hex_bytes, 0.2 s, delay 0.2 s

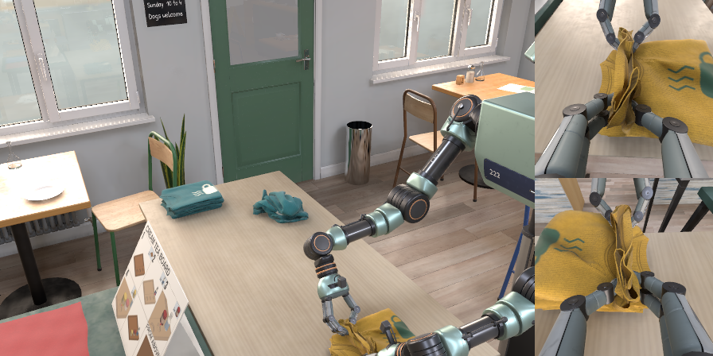R 179 947 1021, 28 70 -66, -91 -4 -42, 3, tips 0 -9 143, 12 11 145, -12 11 145. L 228 947 911, -32 71 63, 91 4 42, 4, tips 0 11 143, 12 -11 146, -12 -10 145. Base. Camera 1035, -2 43 90, 100 4 0

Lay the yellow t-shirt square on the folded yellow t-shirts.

8108437E87B48037B1F4180070286A8008D484C8008CC84B8087BE7F7847802846F798008FC87480072384F80072984D800800800
